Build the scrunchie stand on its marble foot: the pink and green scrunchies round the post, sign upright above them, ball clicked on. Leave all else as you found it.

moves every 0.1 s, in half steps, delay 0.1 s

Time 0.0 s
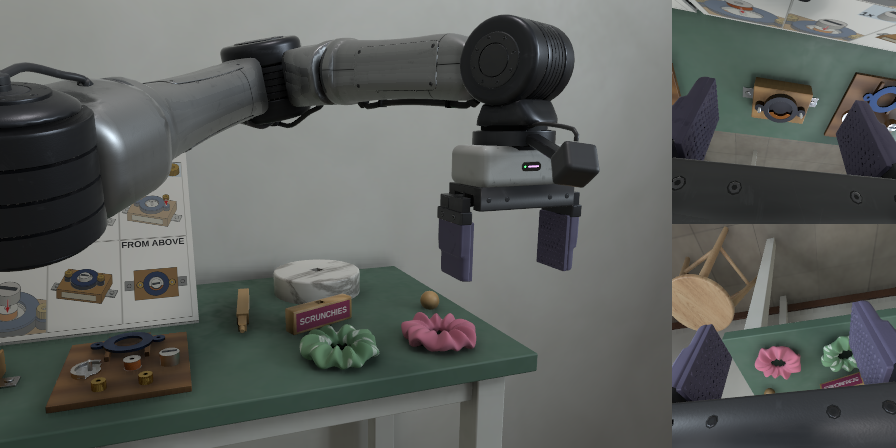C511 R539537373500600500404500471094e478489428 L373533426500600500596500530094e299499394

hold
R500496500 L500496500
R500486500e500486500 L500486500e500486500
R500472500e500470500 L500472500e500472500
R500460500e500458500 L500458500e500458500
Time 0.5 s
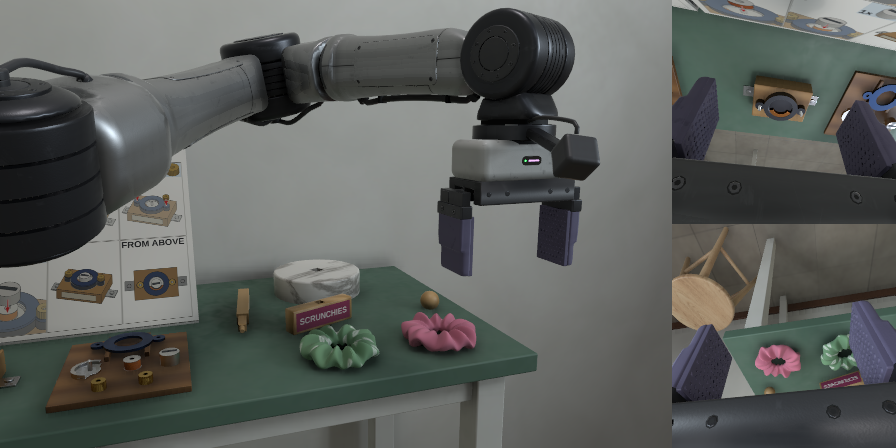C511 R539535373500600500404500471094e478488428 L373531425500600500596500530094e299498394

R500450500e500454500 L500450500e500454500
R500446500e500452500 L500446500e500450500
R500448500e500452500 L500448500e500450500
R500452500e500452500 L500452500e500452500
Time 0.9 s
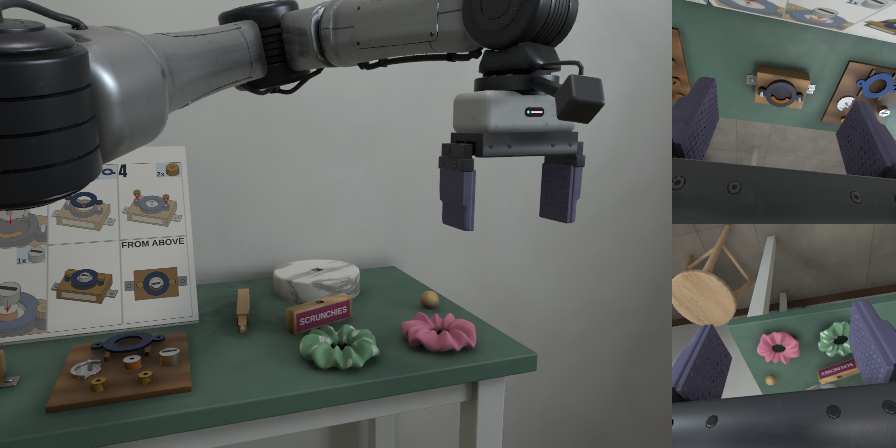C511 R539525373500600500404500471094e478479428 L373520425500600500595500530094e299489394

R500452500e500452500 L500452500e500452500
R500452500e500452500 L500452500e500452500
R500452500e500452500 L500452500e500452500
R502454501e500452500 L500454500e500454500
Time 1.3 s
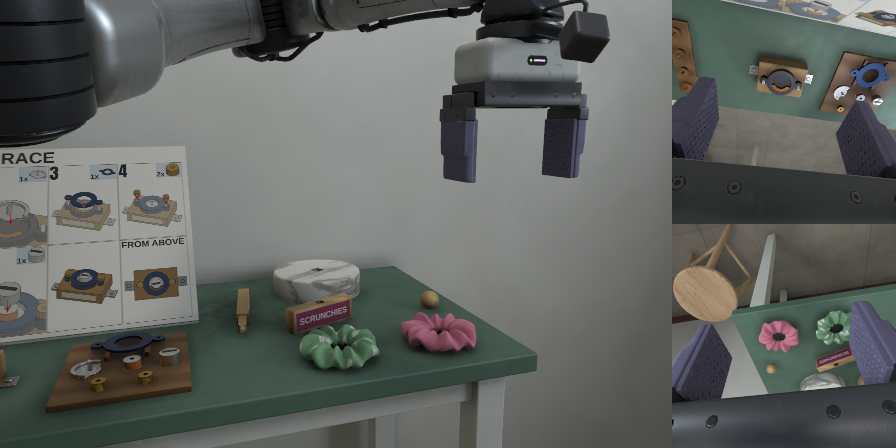C511 R539514373500600500404500471094e478469428 L373510425500600500595500530094e299479394

R500454500e500454500 L500454500e500454500
R500456500e500456500 L500456500e500454500
R500460500e500458500 L499460502e500458500
R500472500e500462500 L499472502e500466500
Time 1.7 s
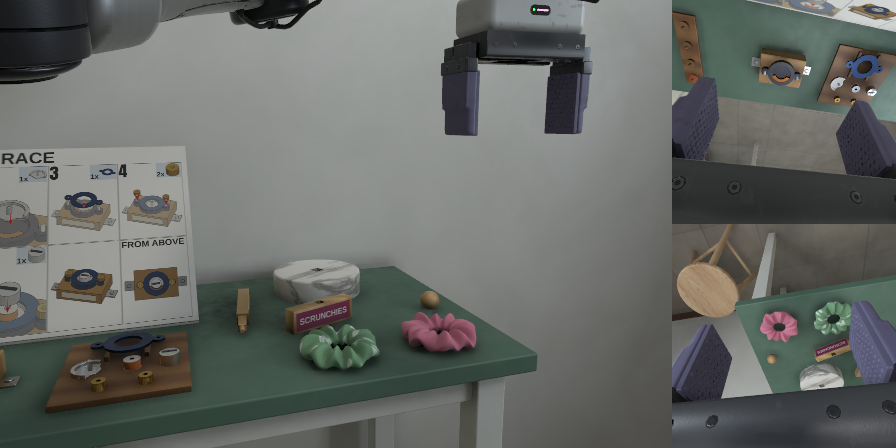C511 R539506373500600500404500471094e478459428 L374502425500600500596500530094e299469393

R500484500e500478500 L500486500e500480500
hold
hold
hold
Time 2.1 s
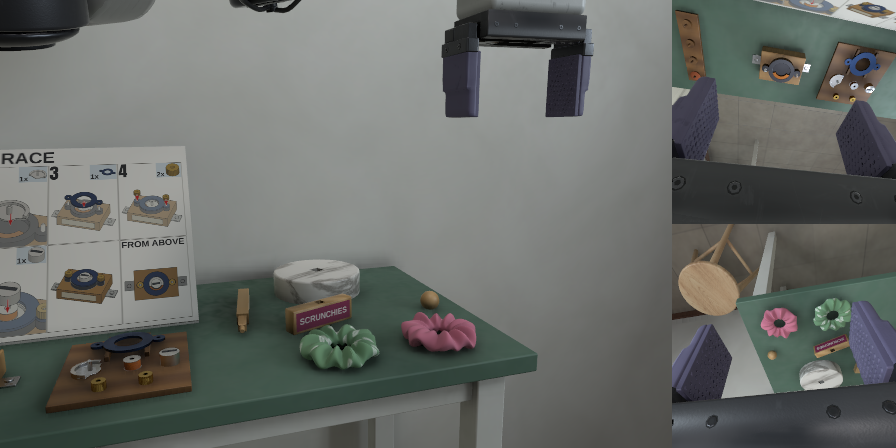C511 R539502373500600500404500471094e478454428 L373498425500600500596500530094e299465394

hold
R488502512502500501492 L494498499
R475508527504502500483 L484498495
R455518548508502502500 L470500492
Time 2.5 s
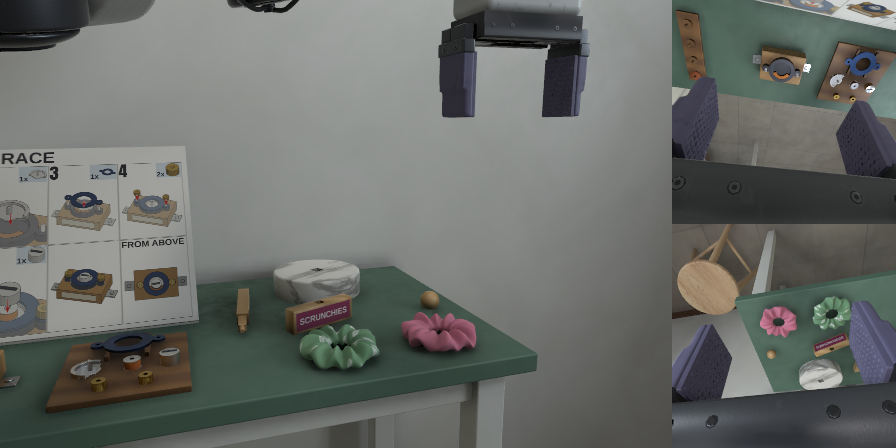C511 R538502374500600500404500471094e478454428 L373498425500600500596500530094e299464393

R439528564510502503475 L461500488
R430538575512504503500 L454500484
R429544576512504503474 L451500485
R429548576512504503500 L451500485
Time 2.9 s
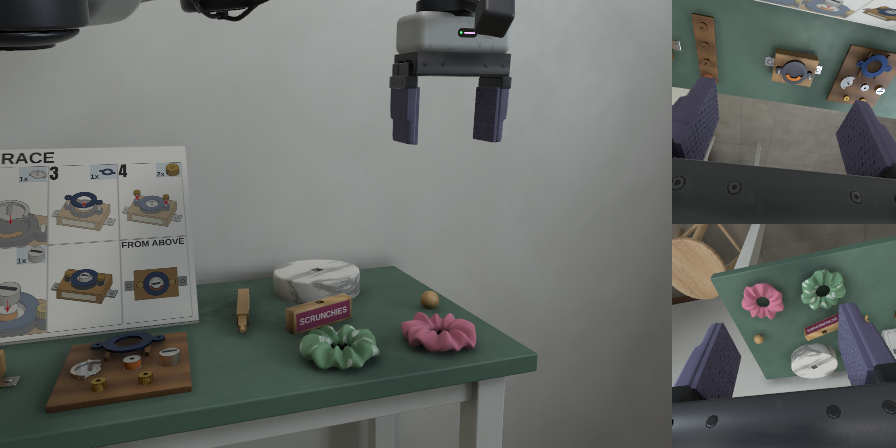C511 R525509388499600508404501473074e463455432 L364498423500600500595500530094e292465390

R429550576511504504484 L451500485
R429552576512504503500 L451500485
R429554576514504504492 L451500485
R430554575514504504500 L452500483
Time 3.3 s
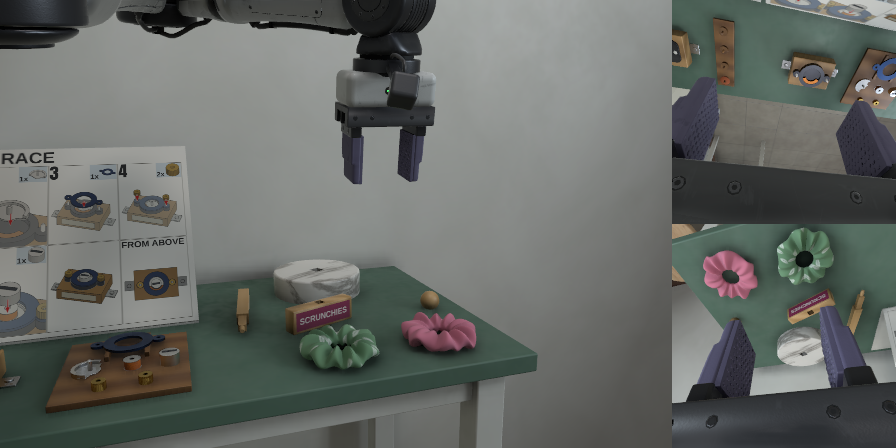C511 R511520404497599517403501476049e444459434 L354498420500600500595500530094e283466385

R430554575512504503492 L452500483
R430554575512502503500 L453500486
R432554576512502503497 L454500487
R432556576514504504500 L467500489
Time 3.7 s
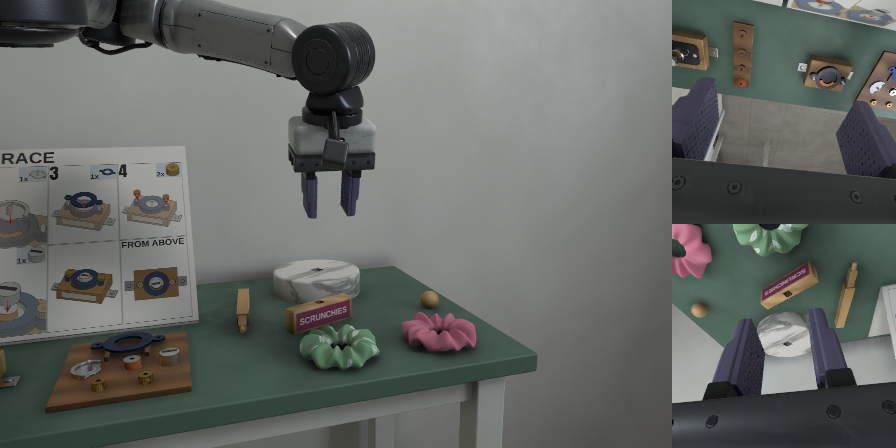C511 R496532420495597526402501478034e425464433 L344498416500600500596500530094e275467379

R433556574514504504500e432516481 L479500492
R434556572512504503500 L490498497
R433556574512504503500
R431560573512504503500
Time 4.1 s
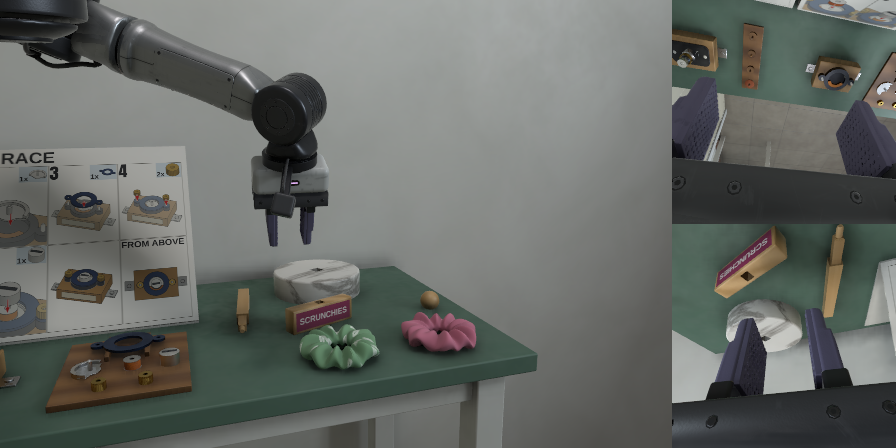C511 R482543435494594535402501482034e411468429 L340498415500600500596500530094e270468375

R435562571514502504500 L500500500
R439562566512502503500
R445560561512504503500
R459548545510504503500
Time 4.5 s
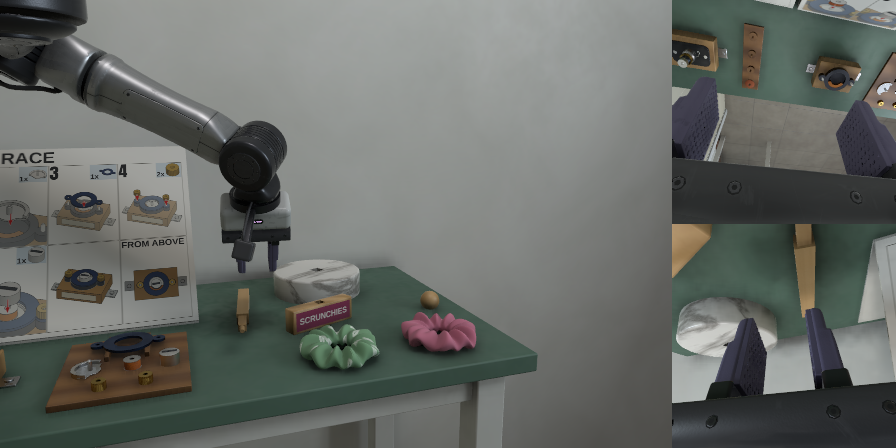C511 R469557450493590543401500484034e401475424 L340498415500600500595500530094e270468375

R475534527
R490516513503500499500
hold
hold
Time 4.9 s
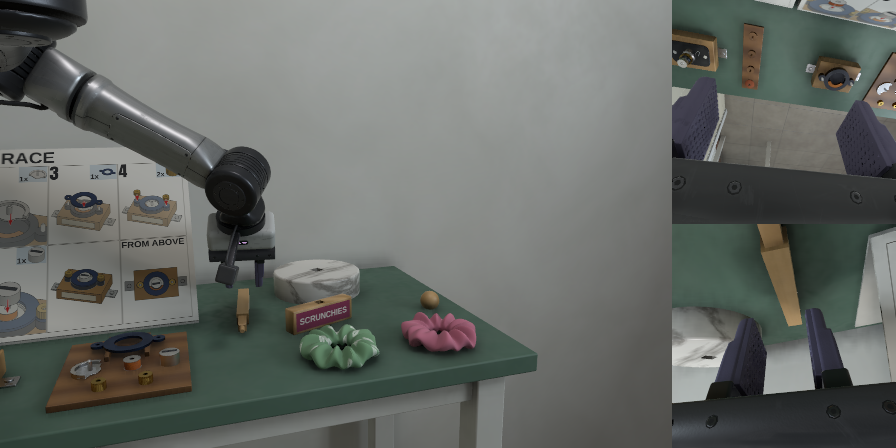C511 R464563455493588546401500485034e398479422 L340498415500600500595500530094e271468375

hold
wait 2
R499508497
R499520495
R497536493
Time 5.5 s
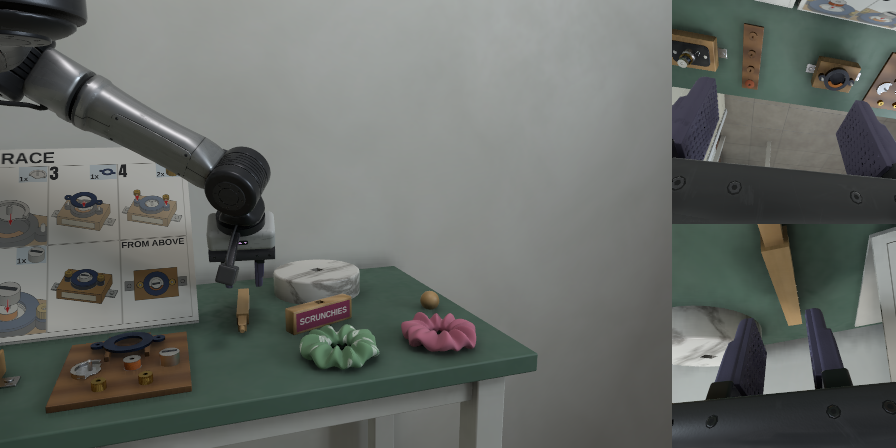C511 R464563455493588546401500485034e398480422 L340498415500600500595500530094e270468375

R495544492
R497544493
R499538497
R500526500
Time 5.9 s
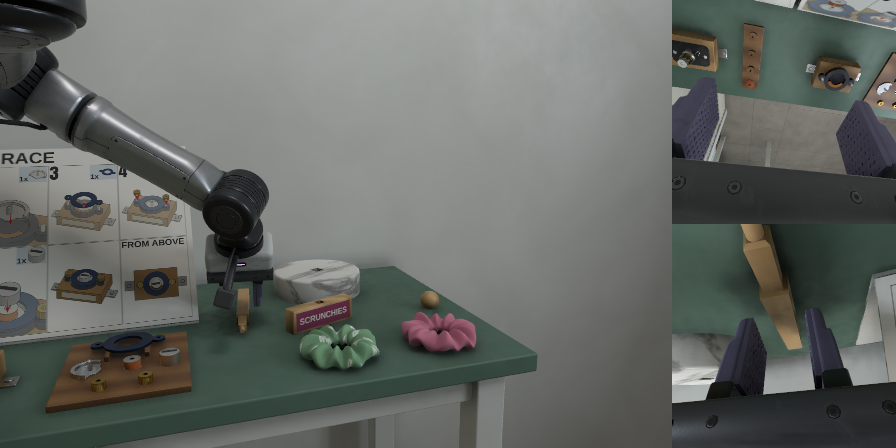C511 R463571453493588546401500485034e398486422 L340498415500600500595500530094e271468375

R500514500
R500506500
hold
hold
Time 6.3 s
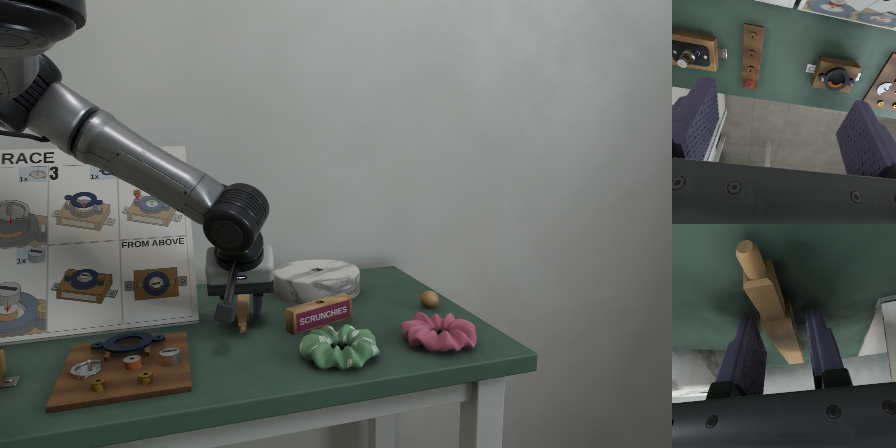C511 R463575453493588546401500485034e399489422 L340498415500600500595500530094e271468375

hold
R500500500500500500466
hold
hold
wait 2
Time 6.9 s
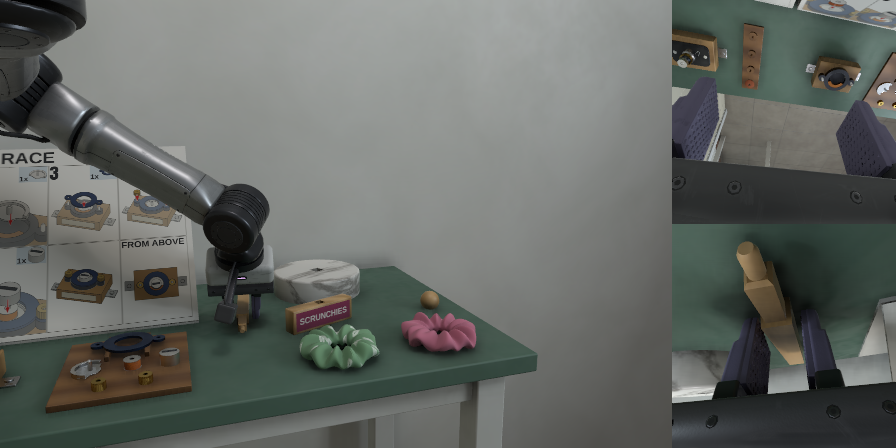C511 R463575454493588546401500485023e399489422 L340498415500600500595500530094e271468375

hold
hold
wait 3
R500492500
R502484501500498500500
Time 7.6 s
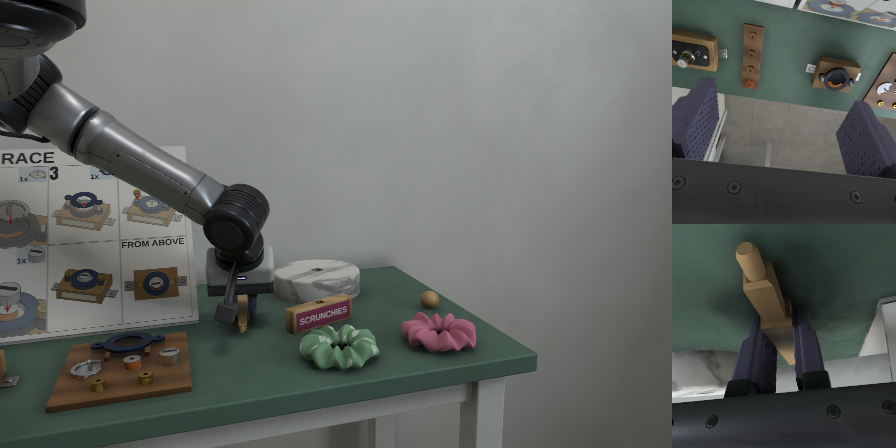C511 R463575454493588546401500485017e399489422 L340498415500600500595500530094e271468375

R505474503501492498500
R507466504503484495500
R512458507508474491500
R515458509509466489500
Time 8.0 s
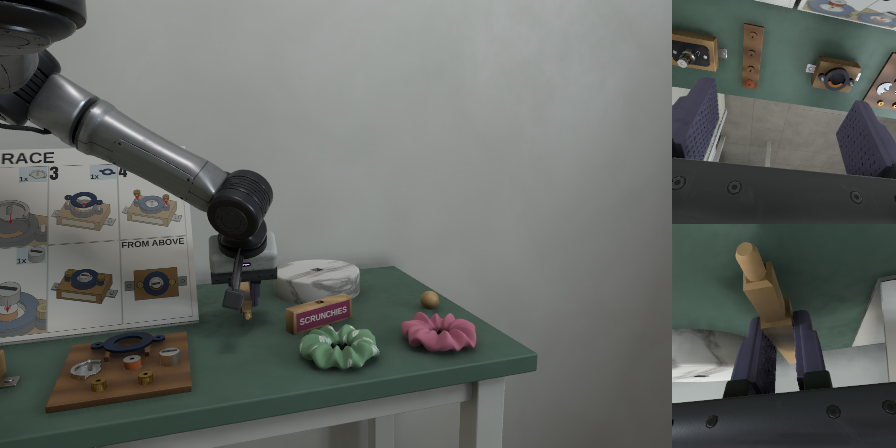C511 R464569454492588547403503477018e399487422 L340498415500600500595500530094e271468375

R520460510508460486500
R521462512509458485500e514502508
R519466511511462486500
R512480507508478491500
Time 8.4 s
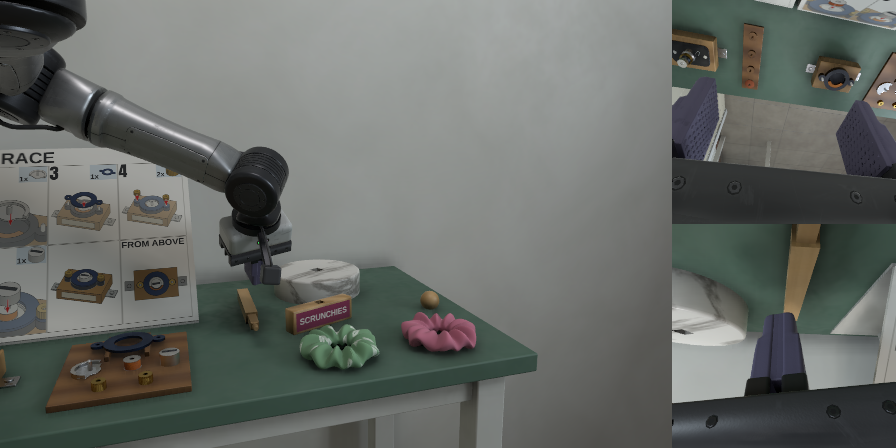C511 R468561456487586550414515451000e400487423 L340498415500600500595500530094e270468375

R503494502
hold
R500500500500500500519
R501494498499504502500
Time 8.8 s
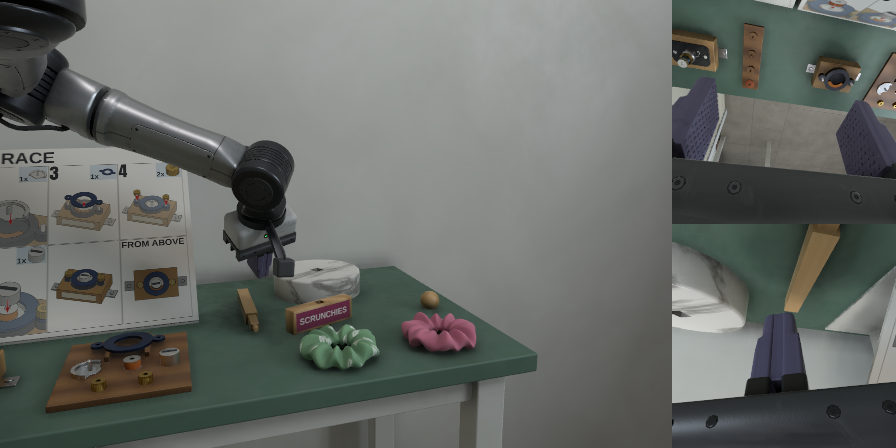C511 R469559457486585551418518446000e401488424 L340498415500600500595500530094e271468375

R498488496497510505534
R490490494492518509500
R485498491490526513500
R484516488489530514500
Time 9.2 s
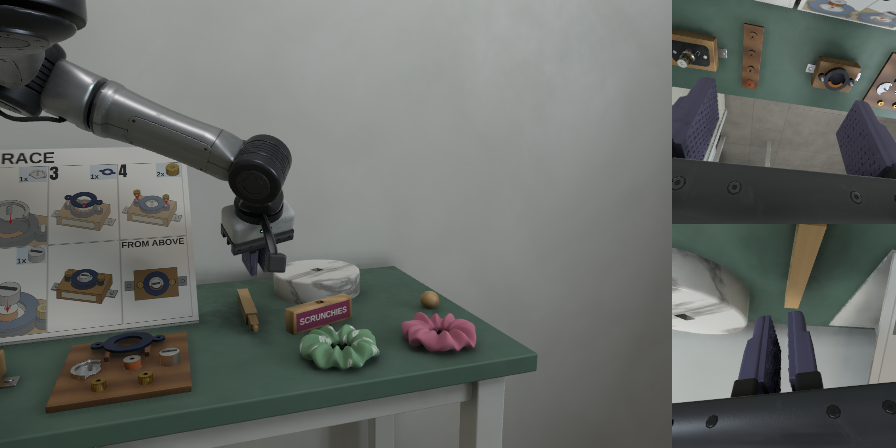C511 R468558456487586549412513454015e401485424 L340498415500600500595500530094e271468375

R487530487489530514500
R493532491490524513500
R498524496495516509500
R498514499497508505500
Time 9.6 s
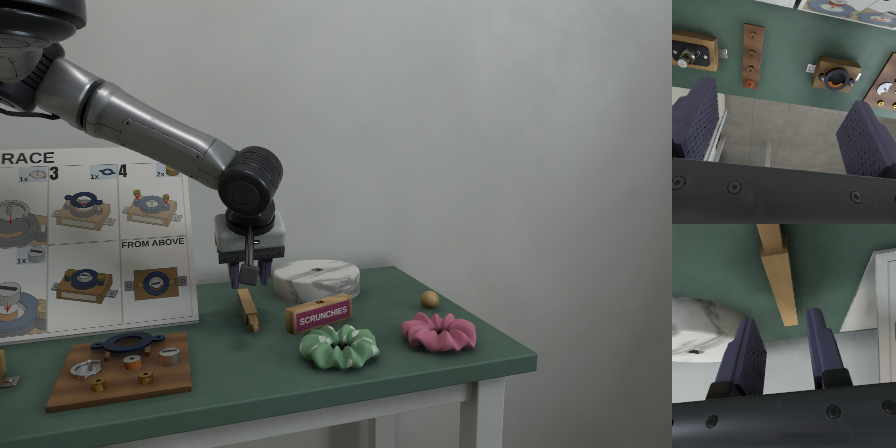C511 R466563454487588546404501471034e400483423 L340498415500600500595500530094e271468375

R498506499
hold
hold
R500508500
R500518500
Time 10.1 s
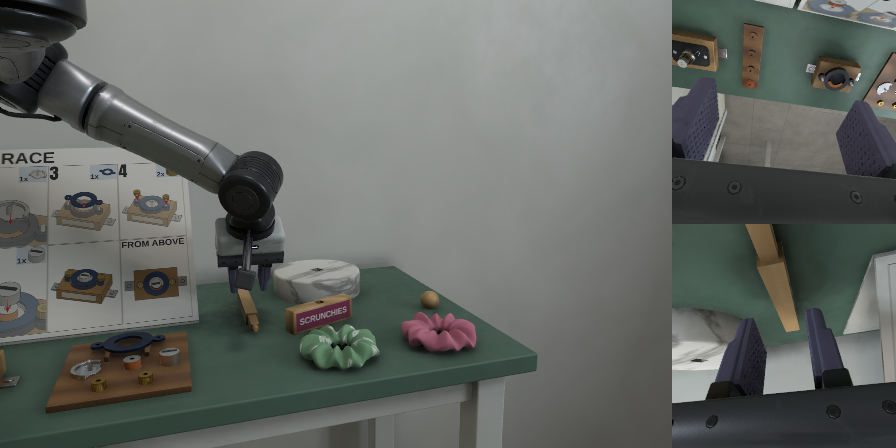C511 R466564454487588545404500473034e401483424 L340498415500600500595500530094e271468375

R500532500
R500540500
R500540500
R500534500
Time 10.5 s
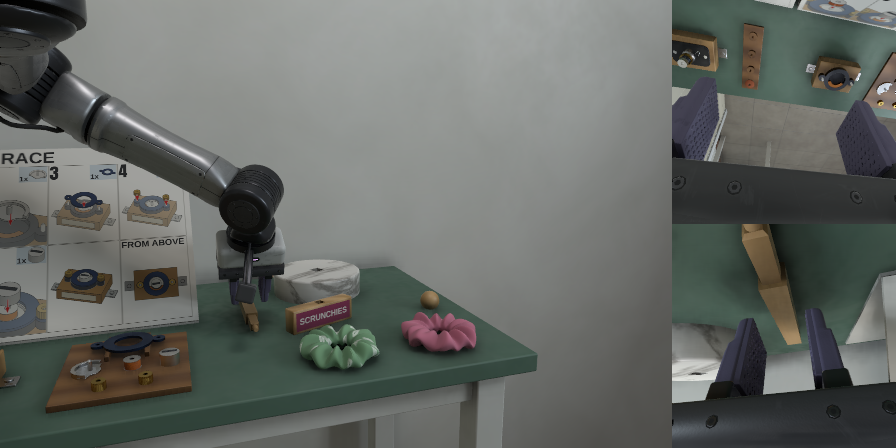C511 R466570454487588545404500473034e402488424 L340498415500600500595500530094e271468375

R500522500
R500512500
R500504500
hold
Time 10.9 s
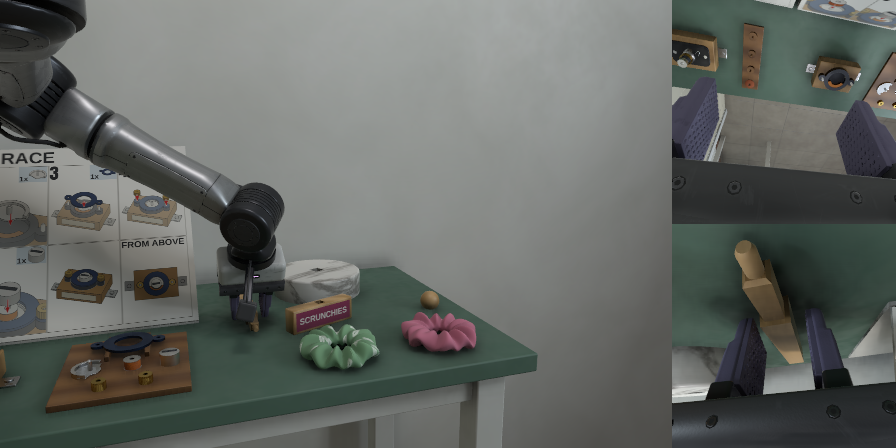C511 R466575454487588545404500473034e403491424 L340498415500600500595500530094e271468375

hold
R500500500500500500466
hold
hold
hold
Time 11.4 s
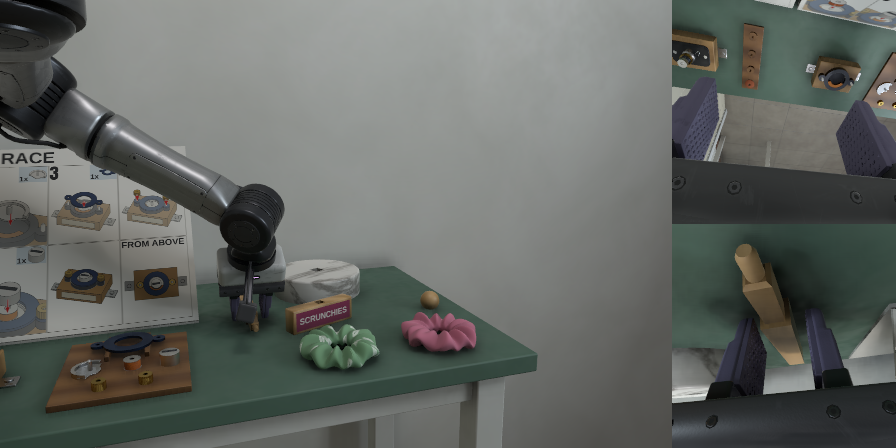C511 R466575454487588545404500473031e403491424 L340498415500600500595500530094e271468375

hold
hold
hold
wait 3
R500490500
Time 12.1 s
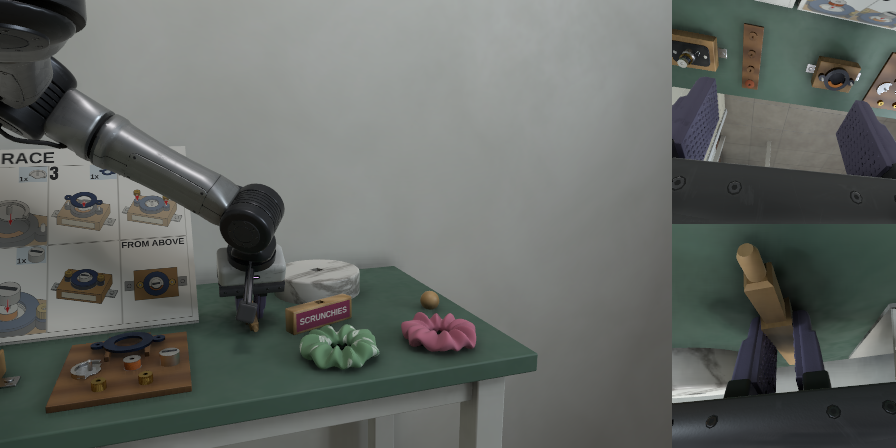C511 R466575454487588545404500473017e403491424 L340498415500600500595500530094e271468375

R500478500501498498500
R503466502502490497500
R509460505504482493500
R513460505508474491500
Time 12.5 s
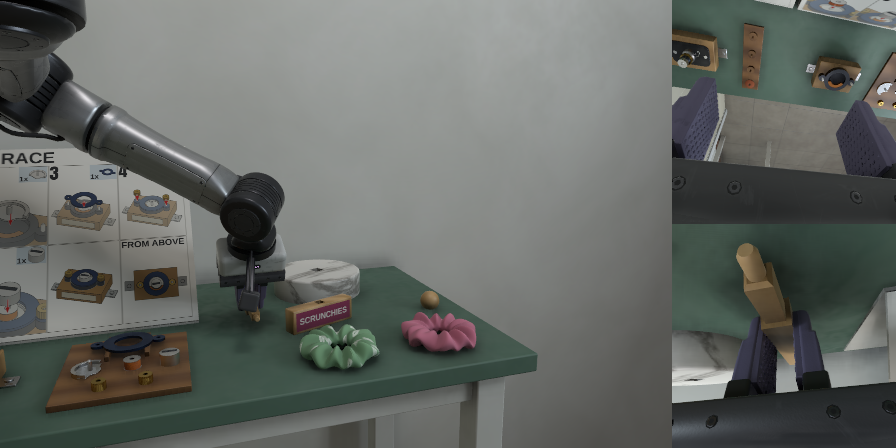C511 R466570454486588545405502469017e402489424 L340498415500600500595500530094e271468375

R515464506511468490500
R516468507512464488500
R515470509510466487500
R511476509509472489500
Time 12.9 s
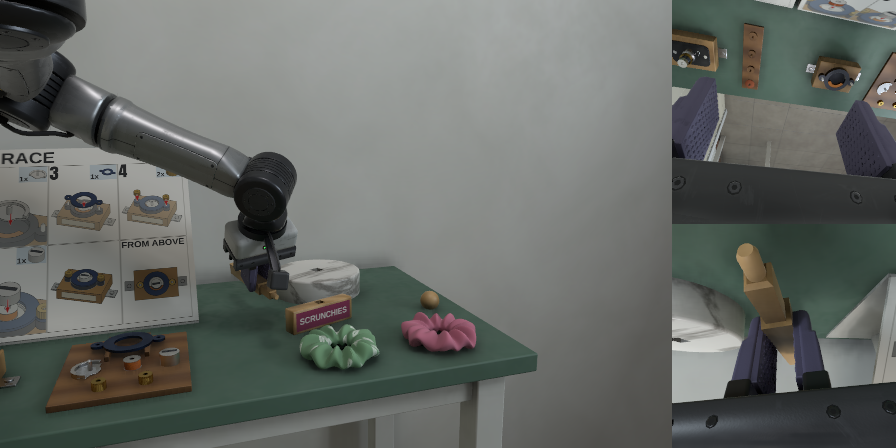C511 R469563455483586548415512448017e403489424 L340498415500600500595500530094e271468375

R508482507507480492500
R505490503505490496500
hold
hold
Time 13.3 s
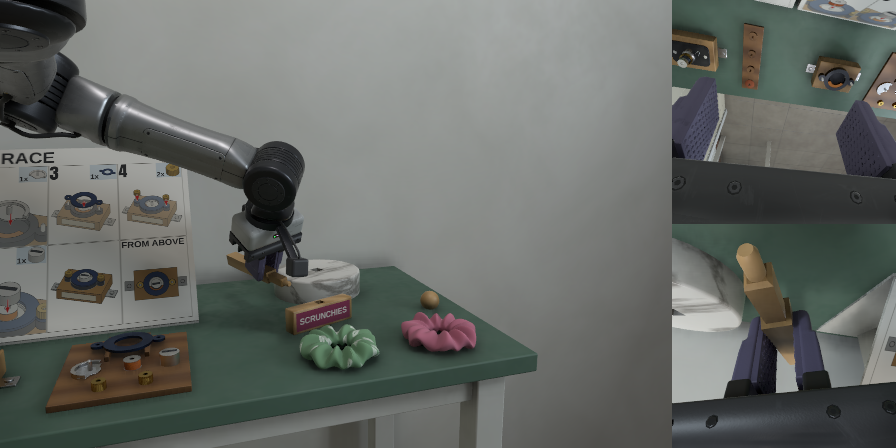C511 R471560457481585549423518439017e404490425 L340498415500600500595500530094e271468375

hold
R502496501501494498500
R504492505503488495500
R509484508507480492500
R512476512511474490500
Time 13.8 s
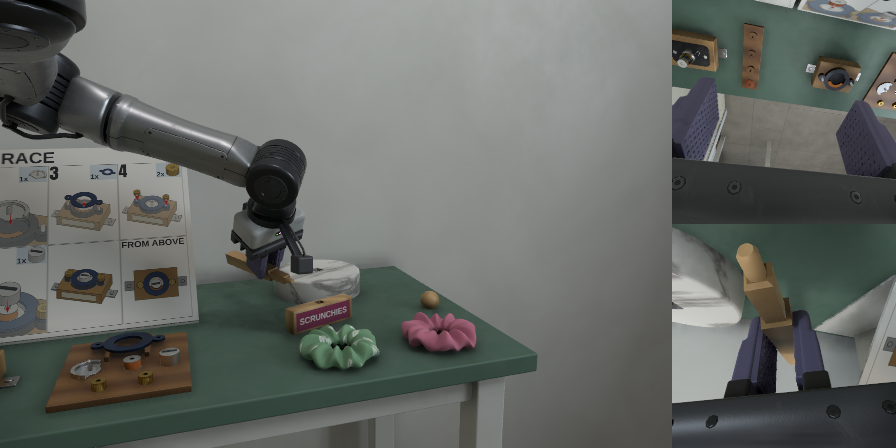C511 R471558457480585549427521435017e404490425 L340498415500600500595500530094e271468375

R515472514513468487500
R515472514514466485500
R515474514515466486500
R514474515515466486500
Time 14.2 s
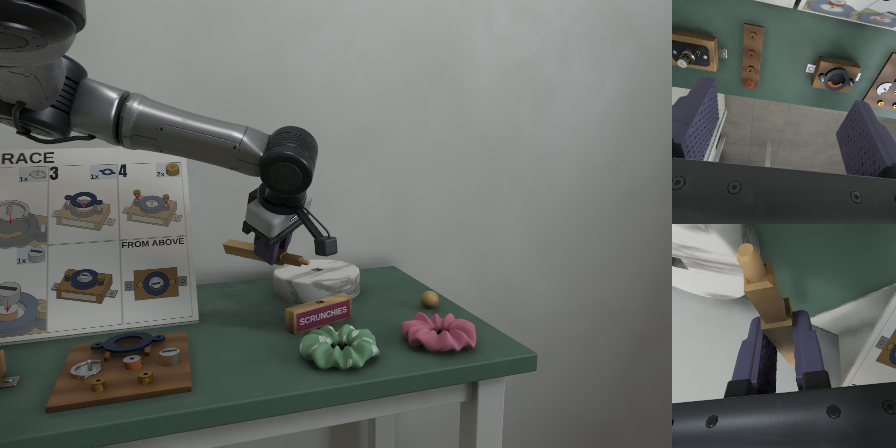C511 R474554459477583551443532424017e407492426 L340498415500600500595500530094e271468375

R514476515515466486500
R514476515515468486500e523492512
R516476516515468486500e526478515
R515476518516468484500e522480513
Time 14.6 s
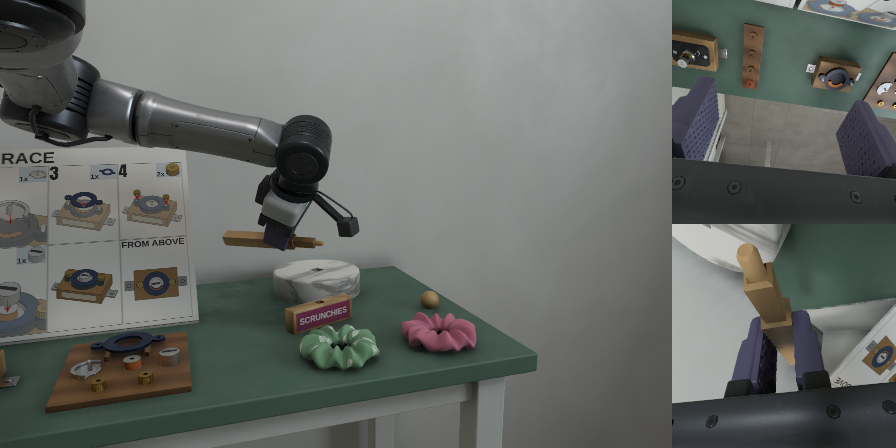C511 R477548463472579554470547417017e411493427 L340498415500600500595500530094e271468375

R513478517516468484500e525480513
R511480516516468484500e523480512
R513480517516468484500e522482511
R515482518517468482500e522480511
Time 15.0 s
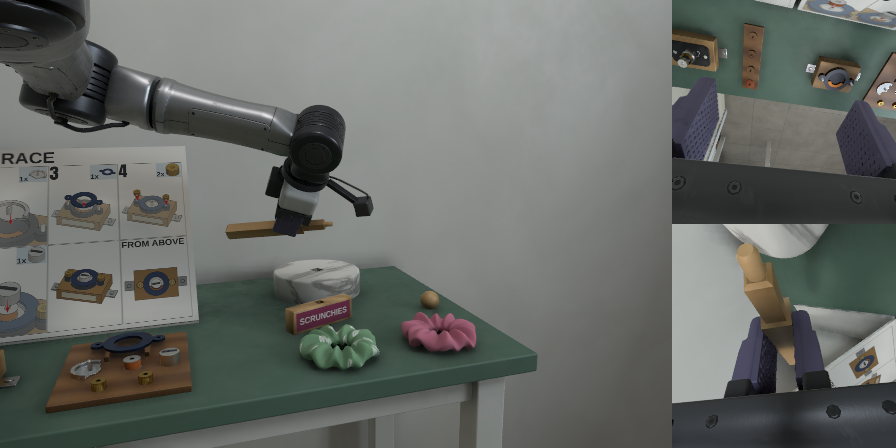C511 R480543466468576556496558419017e416489430 L340498415500600500595500530094e271468375

R515482518517470482500e524484510
R513484517517470482500e523484509
R511484516519470483500e523480509
R510486518519470483500e529472510
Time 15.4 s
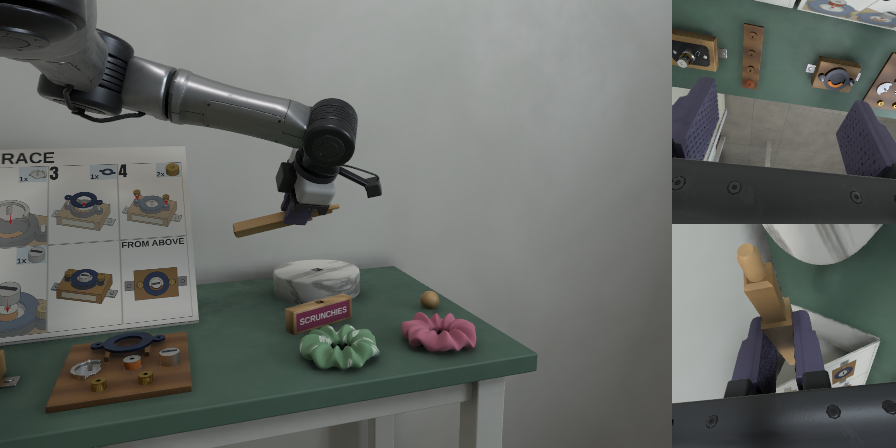C511 R483540470465573558521567429017e420486432 L340498415500600500595500530094e271468375

R512486519519470483500e527476509
R512488519519470483500e522490506
R511490516519470483500e522486506
R510490515520472482500e526484506
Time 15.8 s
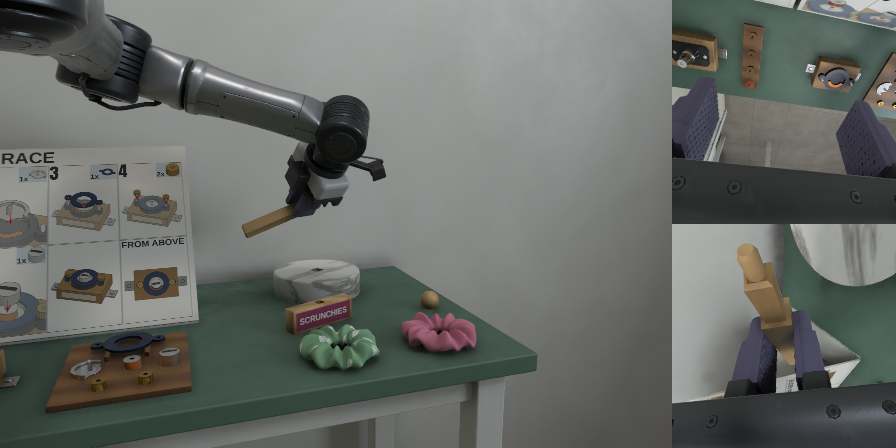C511 R485537474460570560544571445017e426481434 L340498415500600500595500530094e271468375

R510492518522472483500e525490505
R510490518522472483500e525482505
R510494515520472482500e523492504
R510494515521474480500e523488504
